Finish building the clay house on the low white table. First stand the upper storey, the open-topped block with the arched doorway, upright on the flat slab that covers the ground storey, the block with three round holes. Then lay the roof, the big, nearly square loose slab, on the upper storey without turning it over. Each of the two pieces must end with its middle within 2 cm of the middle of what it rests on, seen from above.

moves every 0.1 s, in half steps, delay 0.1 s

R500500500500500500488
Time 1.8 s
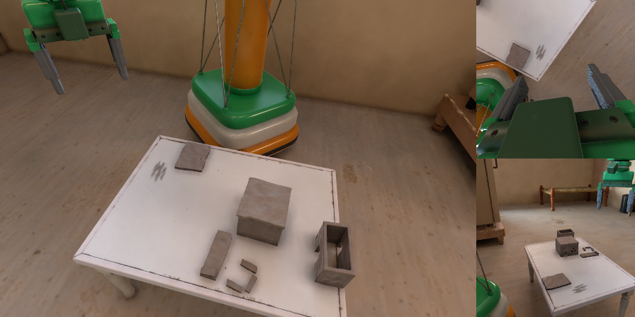C545 R441560352500600500416500446094e457435384

R511502498500502500500
R526510492497504499500
R548518485497508499500
R566526480497512499500
R580532476494516499500
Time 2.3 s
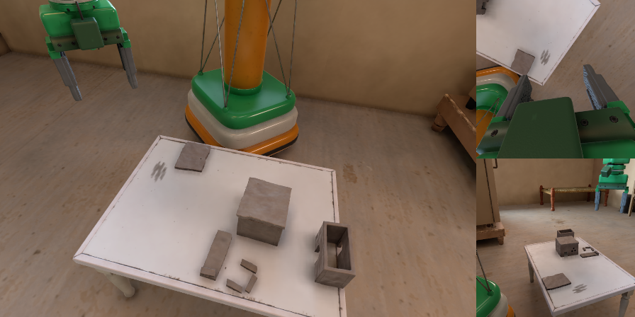C545 R449563350500600499414499450082e461436382

R590536473494518499500
R592538472494518499500
R593538470494516499500
R594538471493516497500
R592538472493518497500
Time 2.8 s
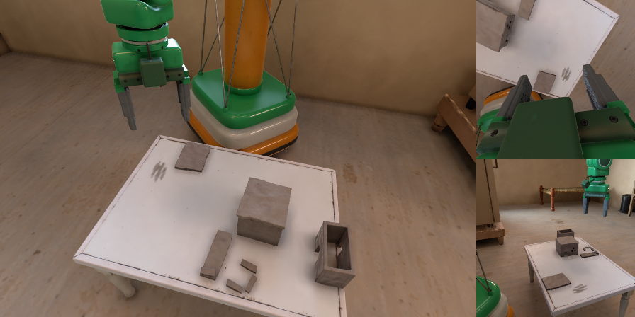C545 R473573342500600494407498464082e480443375

R592538472494518499500
R594536468493518500500
R592536468492518498500
R593536470493518497500
R592538472493518497500
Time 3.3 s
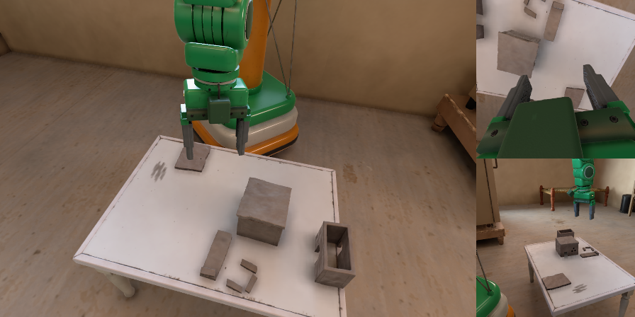C545 R496583334499599489402497479082e501453369

R593540474494516499500
R593538470494516499500
R593536467492518498500
R594538468492518498500
R595540473493516497500
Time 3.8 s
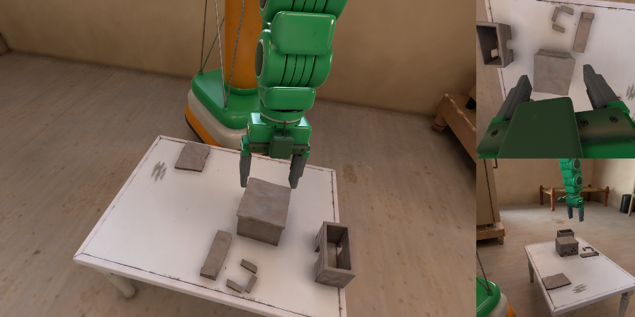C545 R525594326498599484400497497082e522465366

R593536470493518497500
R593536470494518499500
R592540472494518499500
R593538467492518498500
R579542474492516498500
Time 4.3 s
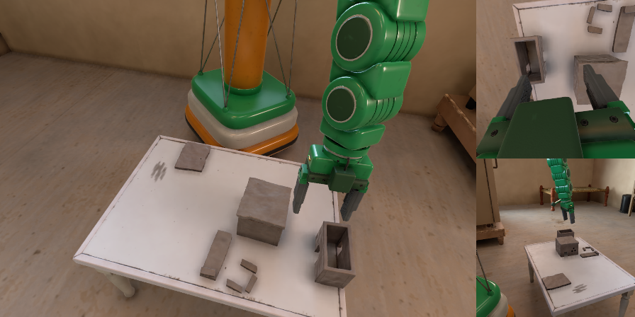C545 R550605318496598479401499514082e541479365

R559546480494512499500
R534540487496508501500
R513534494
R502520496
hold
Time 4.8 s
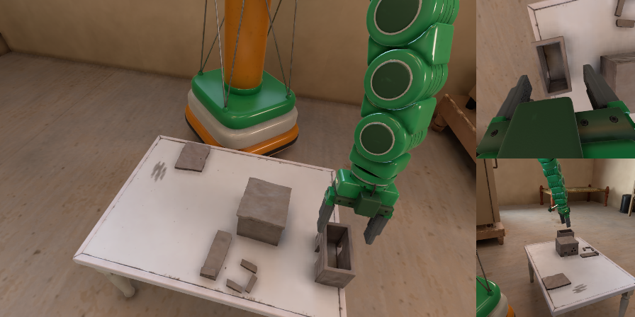C545 R562616314494597477403500523082e553493365

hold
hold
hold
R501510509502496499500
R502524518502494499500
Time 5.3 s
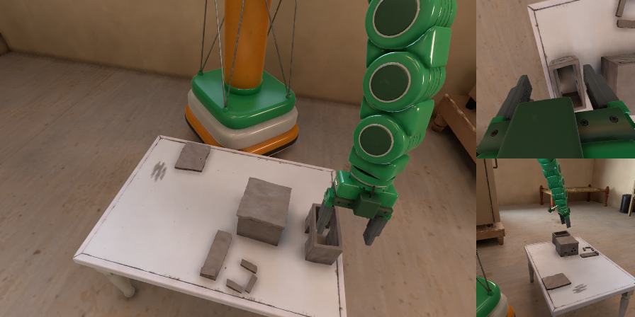C545 R562616314495597476402500522082e553494365

R502542521500494500500
R502556518500494500500
R501558512500496500500
R499550506
R500500500500500500500
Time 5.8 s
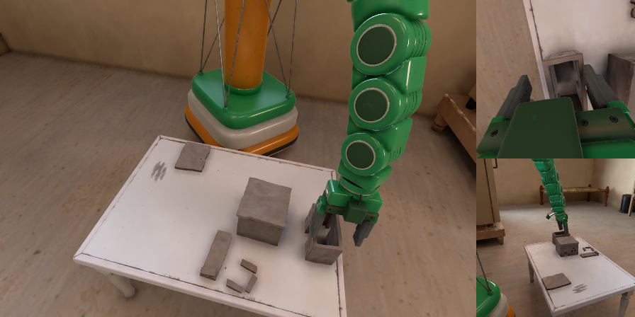C545 R562627318495597477402500518082e552504367

hold
hold
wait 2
R500486500
R499470503502500499500
R496452515515500497500e485452488
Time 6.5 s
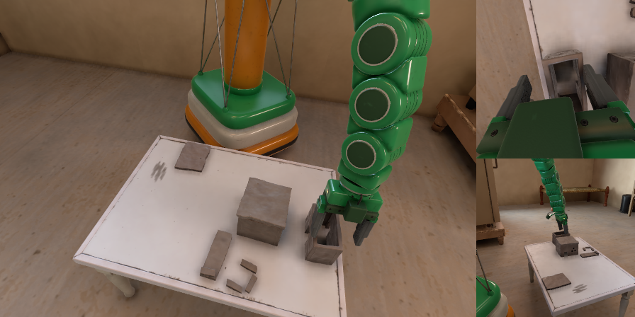C545 R562626318495597477402499517082e553502367

R494450531527502494500e467452483
R493468540532500493500e462474487
R492490542527500494500
R497506528517500496500
R499514510
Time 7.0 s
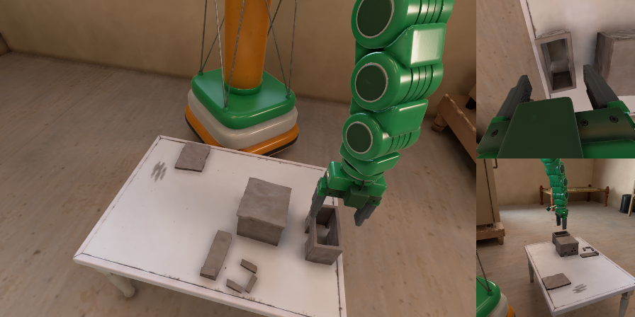C545 R561617326500600496402500518082e546493364

R501512502
R501506502502500499500
hold
hold
R497518499500498500500
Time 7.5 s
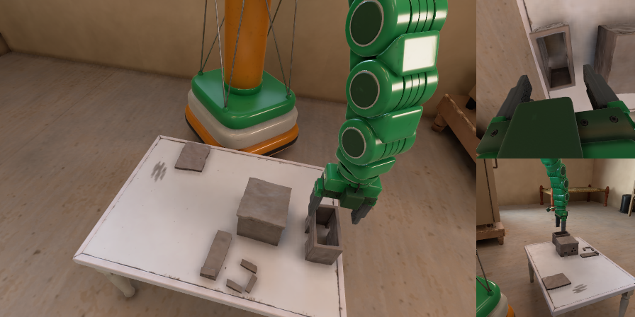C545 R561619327501600500402501518082e545496364

R495538496
R496554498501498502500
R499558498
R502548499e509550506
R502528499e512526504
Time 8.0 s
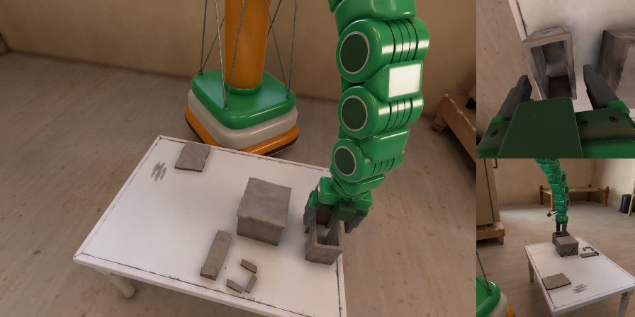C545 R560630327500600501401500517082e544509365

R501510497e506508501
Re503502501
R500500500
hold
R500500500500500500494
hold
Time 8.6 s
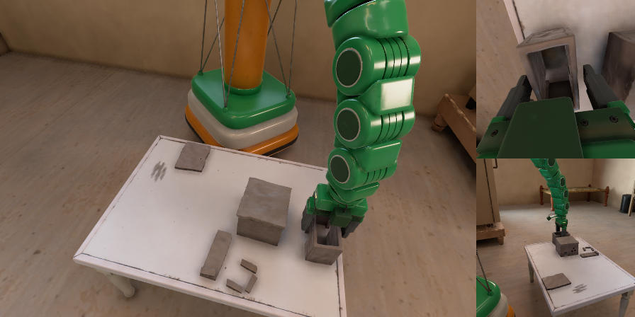C545 R560634327500600500401500516082e546512366

R500500500500500500494
R500500500499500498494
hold
R500498500500500500494
hold
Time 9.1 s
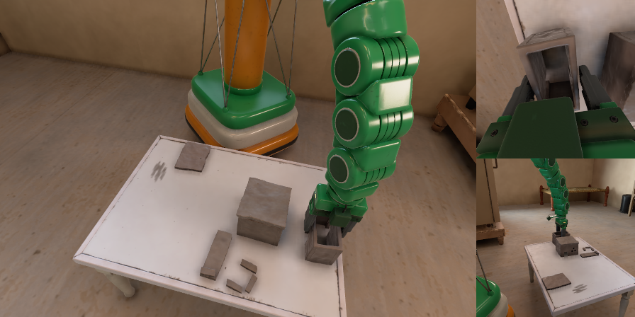C545 R560634327501600500401501516070e545512366

R500500500500500500494
hold
R500500500500500500494
R500498500
R500488500
R500474500
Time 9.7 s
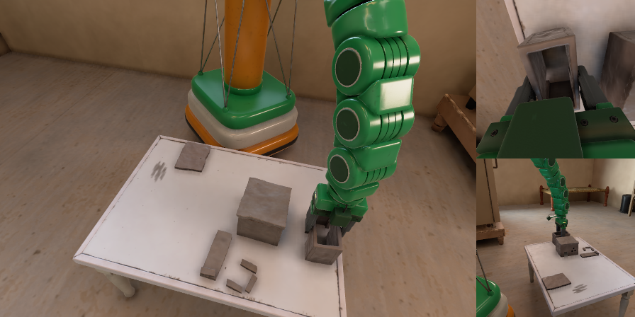C545 R560634327500600500401500516064e546512366

R496454501
R491436504
R483422507500504500500
R474414512501508502500
R458418516501508502500
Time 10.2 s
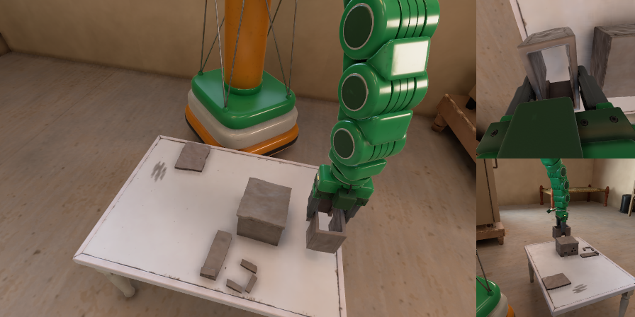C545 R557619328500600499402501518064e545497364

R446430524503506501500
R431452529502506499500
R422472530500508500500
R415490538503508501500
R418496533500508500500
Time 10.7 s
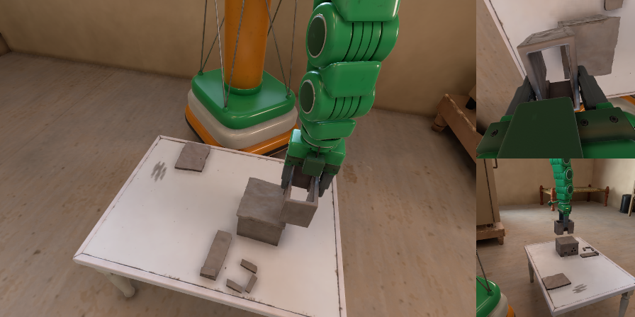C545 R542606335500600500403500524064e536477364

R430506528500506500500
R448514523501504502500
R472516512
R487514506500502500500
R497508502
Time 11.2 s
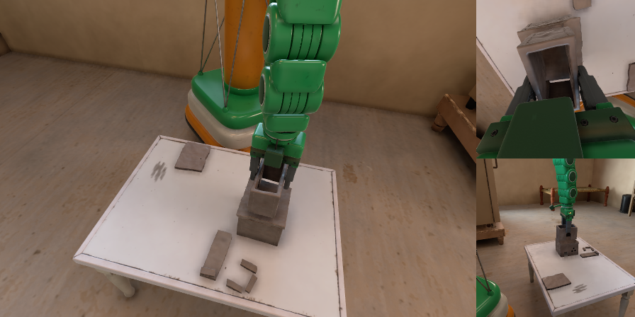C545 R526609341500600500404500529064e524477365

hold
hold
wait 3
R499502498
R499506498
R500508500
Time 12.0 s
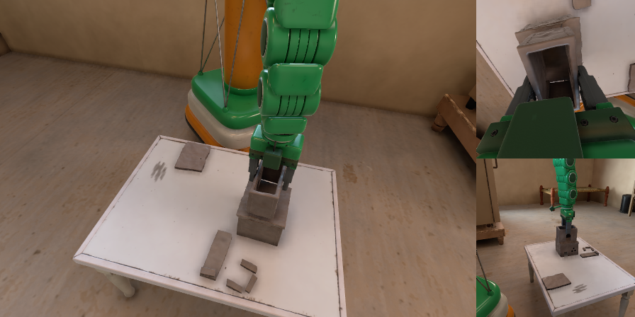C545 R525611342500600500404500529064e523479365

R500508500
R500498500
hold
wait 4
R500498500500500500530
R502500499
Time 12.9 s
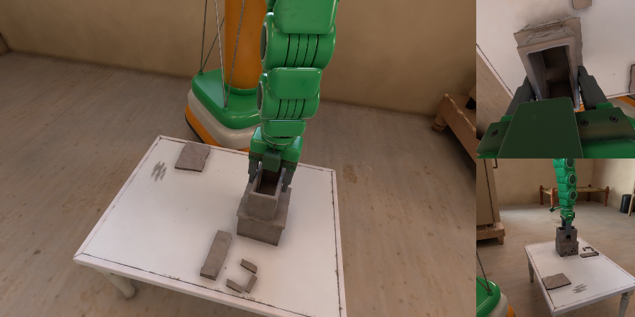C545 R525612342500600500404500529064e523480365

hold
hold
hold
R500488500
R498470501
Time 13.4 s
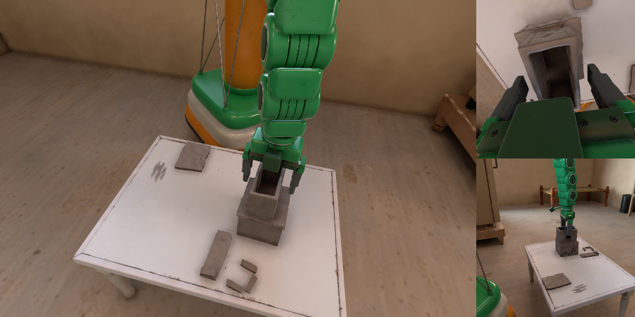C545 R526612342500600500404500529094e523480365

R493452507
R482438519
R463450542502498499500
R443472559
R433492576503496501500
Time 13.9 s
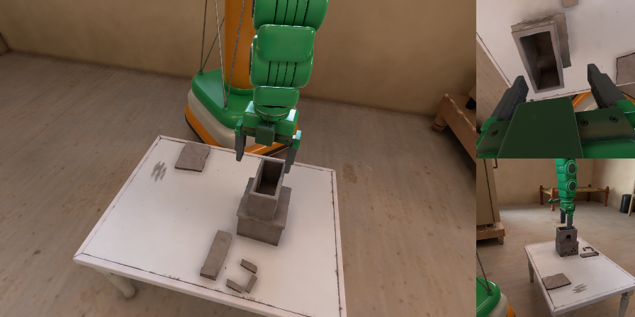C545 R519599347501600499404501529094e521467366

R429502574
R430516575501498502500
R433530569500498500500
R439546567503496501500
R441558559
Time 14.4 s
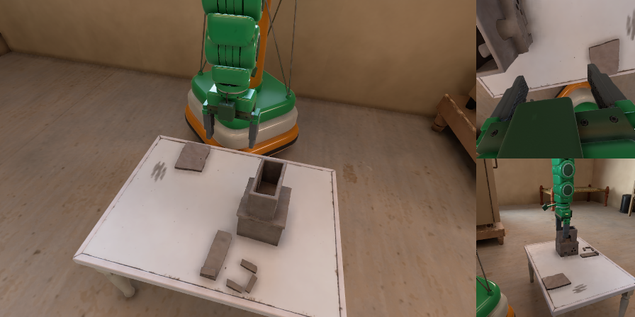C545 R501603367501600500403501526094e503467373

R443562559501498502500
R445564558500498500500
R444564557498496501500
R444562557
R445562558500498500500
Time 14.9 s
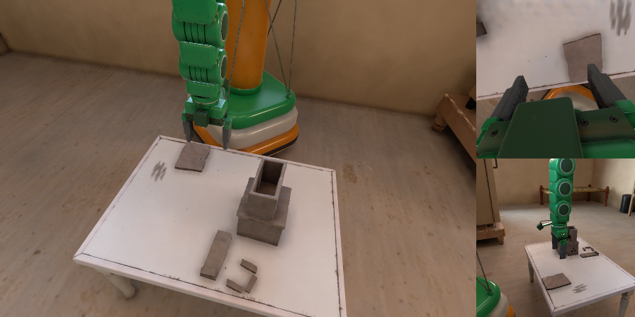C545 R486621383500600500403500523094e486483378

R445564558500498500500
R454562547
R466560535499498503500
R479548519
R491532508
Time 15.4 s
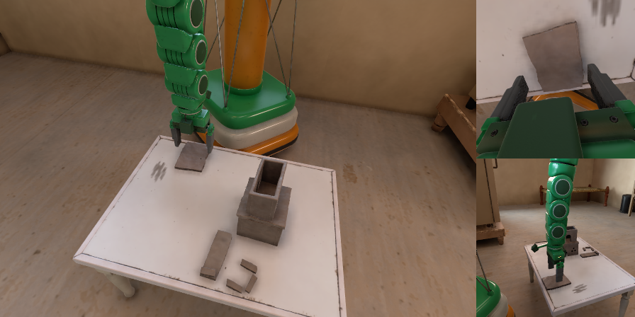C545 R474638396500600500402500521094e471501387

R497518507500500500500
R499508503
hold
hold
hold
R502502499
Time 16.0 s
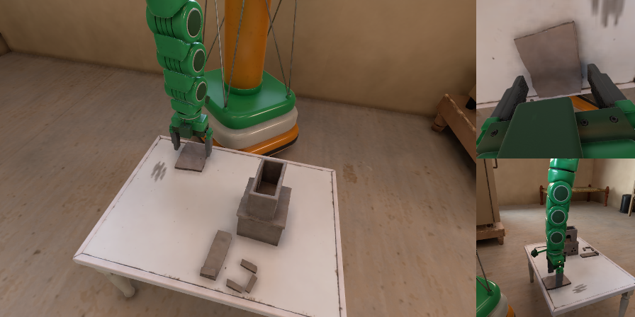C545 R473641397500600500402500521094e469506388

R502504496500498500500
R503506493500496500500
R503508493
R502510496
R501510497
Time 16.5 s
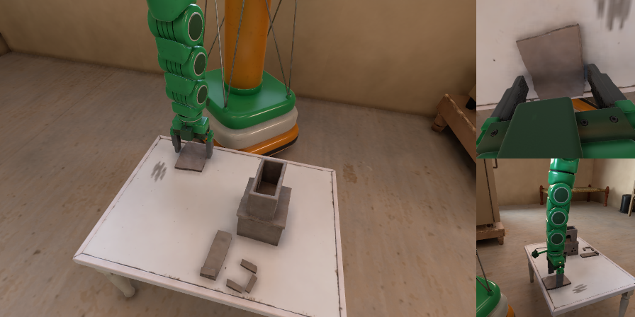C545 R474643396500600500402500520094e470508388

R499510498
R499510498
R499510498
hold
hold
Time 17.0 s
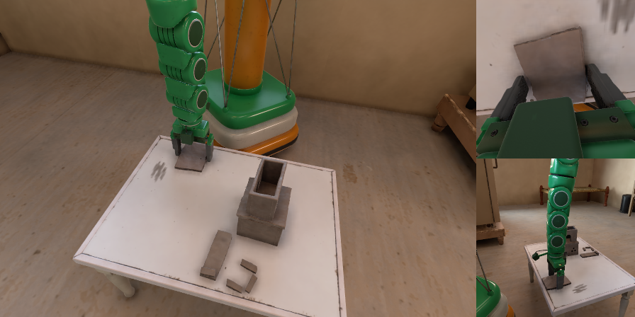C545 R474646395500600500402500520094e470511388

R501500502500500500494
hold
R500500500500500500494
hold
R500498500500500500494
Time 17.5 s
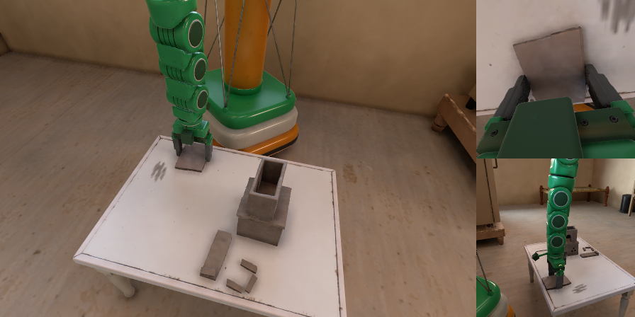C545 R474646395500600500402500520088e470511388

R500490500
R500478500
R504458495
R508438487
R522428476499502498500
R539428465499502496500
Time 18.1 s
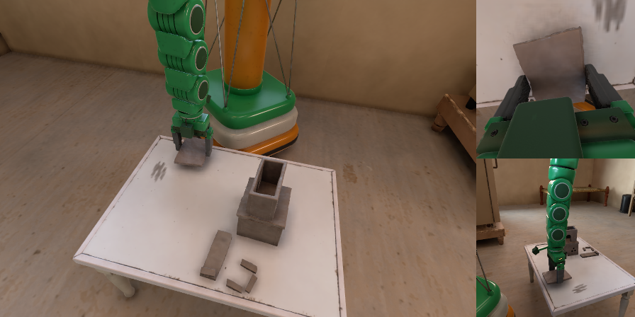C545 R475637394500600500402500520087e472502386

R546432453499502496500
R549442451501502497500
R550446452501502497500
R552444451499504496500
R554440447499504496500
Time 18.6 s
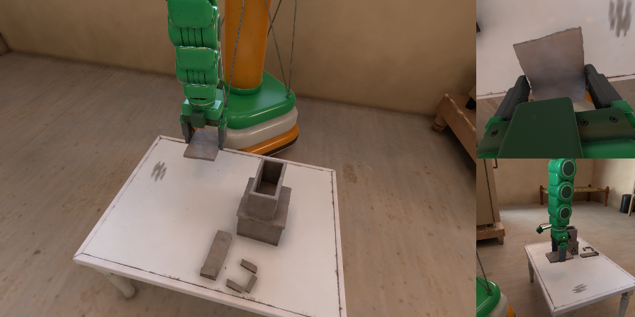C545 R486620382502600499402503522087e483484379

R556436443
R558436442499502496500
R559442441499504496500
R563448439499504496500
R566462430
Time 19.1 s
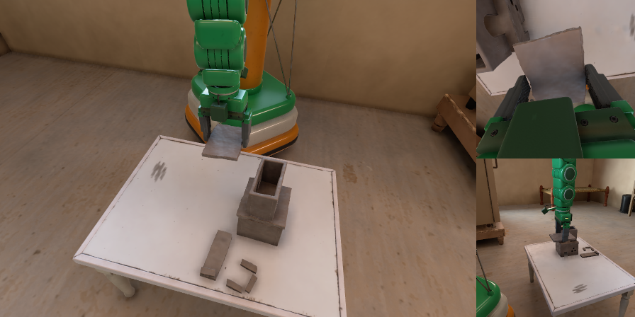C545 R500605368506600498403506525087e494469376

R569476430498502497500
R571486426498504497500
R567494431
R557508441498502497500
R541522461
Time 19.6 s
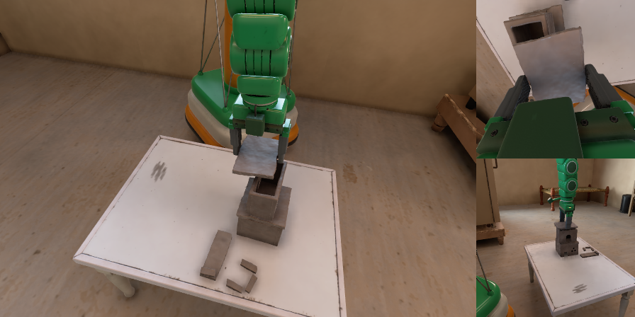C545 R520597347508600498404508528087e513466371

R519526478
R507522496
hold
R500502500
hold
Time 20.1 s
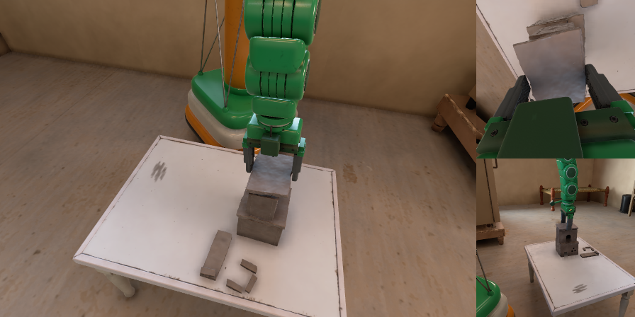C545 R525603342510600497405510528087e520472369

hold
hold
R499504503
R499508503
R499510503
R499510503
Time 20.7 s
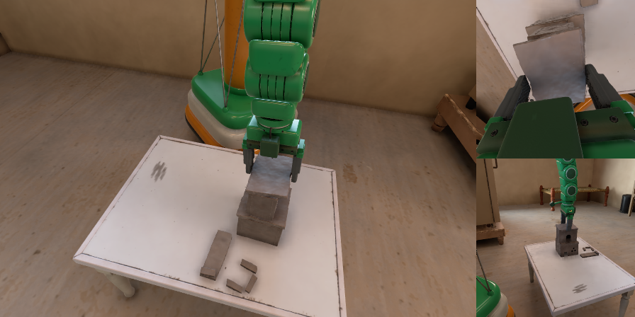C545 R525604342510600497405510528087e521473369

R500498500
hold
hold
hold
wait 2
R500498500500500500510
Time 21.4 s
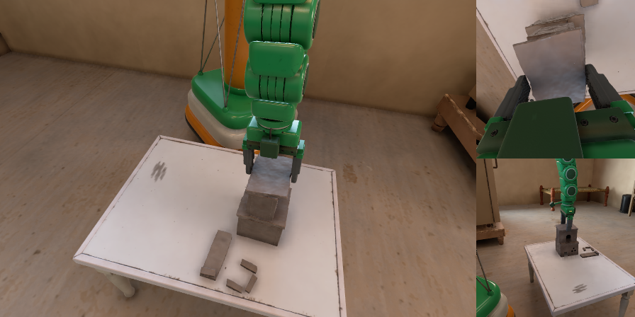C545 R525604342510600497405510528087e521474369

R498500501
hold
R500494500
R500484500
R498470501
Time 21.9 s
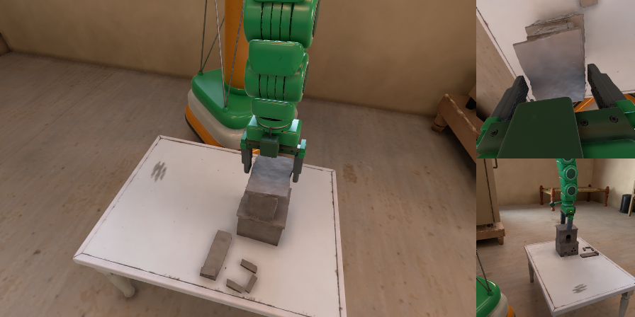C545 R525603342509600497405510528094e520473369

R497456502
R495440511501500502500
R496430522503500508500
R496428527502500511500
R497434531504500509500
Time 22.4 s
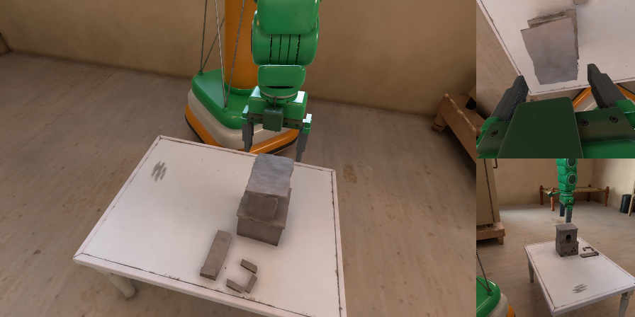C545 R525588345506600497404506528094e517460371

R494450528504502509500
R497464524504502507500
R497478514503500505500
R499492506
hold
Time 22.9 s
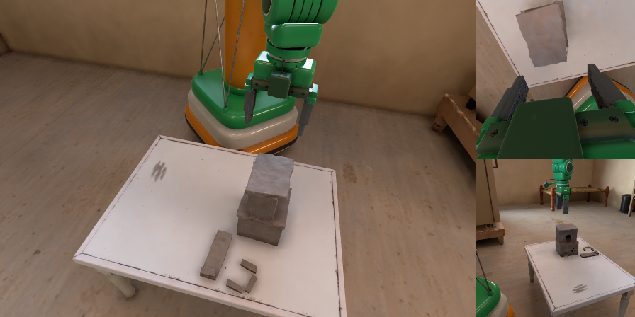C545 R524578351499600499404500529094e520446372

hold
hold
R500498500
hold
hold
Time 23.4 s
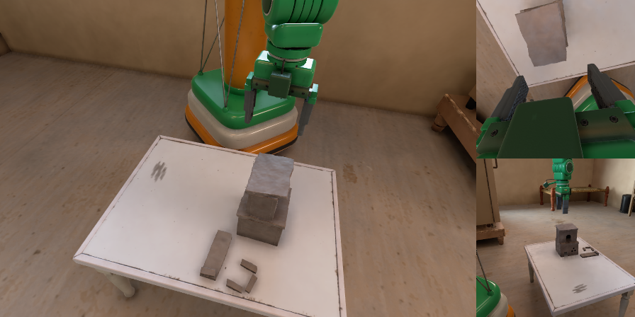C545 R524578351499600500404500529094e520446372

hold
hold
hold
hold
hold
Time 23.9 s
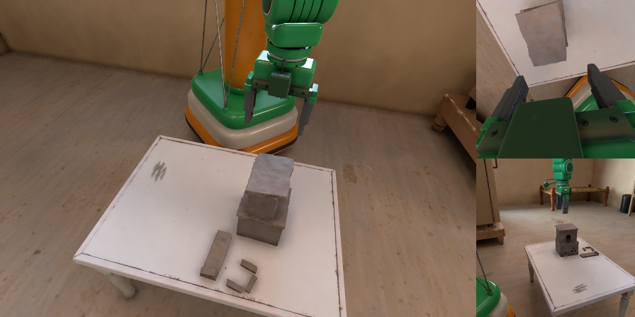C545 R524578351499600500404500529094e520446372

done
